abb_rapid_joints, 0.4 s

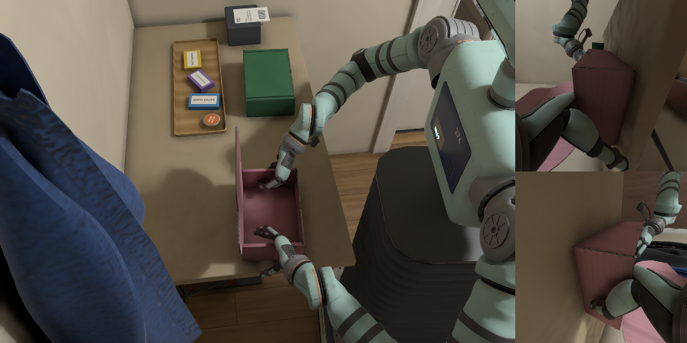R joints 23 42 -42 119 43 -57 -28, 446 -108 888, 72 -8 -69, 4 100 -8, 4, tips 12 30 103, 17 47 104, 4 48 104. L joints 22 48 -43 113 52 -26 -35, 449 101 887, 67 -18 -72, -6 95 -30, 81, tips 12 9 103, 18 -87 105, 3 -89 105. Torso joints 297. Base. Camera 457 596 1881, 0 -59 -80, -100 1 -1
T_ROB_R: MoveAbsJ [23.1,42.0,-41.6,119.2,43.3,-57.0,-28.4], vmax, fine, tool0;
T_ROB_R: g_MoveTo 4.4;
T_ROB_R: Set_thumb [11.6,30.4,103.4];
T_ROB_R: Set_index [17.2,47.1,104.1];
T_ROB_R: Set_middle [3.6,47.7,104.1];
T_ROB_L: MoveAbsJ [21.6,47.7,-43.2,113.2,51.5,-26.2,-35.5], vmax, fine, tool0;
T_ROB_L: g_MoveTo 80.6;
T_ROB_L: Set_thumb [12.3,9.1,103.4];
T_ROB_L: Set_index [18.0,-87.4,104.9];
T_ROB_L: Set_middle [3.3,-88.6,105.3];
Set_torso [297.0];
Set_base [0.0,0.0,0.0];

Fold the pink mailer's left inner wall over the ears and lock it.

T_ROB_R: MoveAbsJ [23.2,42.0,-41.6,119.0,43.2,-56.8,-28.6], vmax, fine, tool0;
T_ROB_R: g_MoveTo 9.9;
T_ROB_R: Set_thumb [11.4,26.9,103.9];
T_ROB_R: Set_index [17.3,50.3,104.6];
T_ROB_R: Set_middle [3.5,50.0,104.1];
T_ROB_L: MoveAbsJ [20.3,46.4,-43.8,111.0,48.3,-22.7,-39.1], vmax, fine, tool0;
T_ROB_L: g_MoveTo 67.0;
T_ROB_L: Set_thumb [12.3,0.4,105.1];
T_ROB_L: Set_index [18.0,-82.4,104.9];
T_ROB_L: Set_middle [3.3,-78.2,105.3];
Set_torso [296.1];
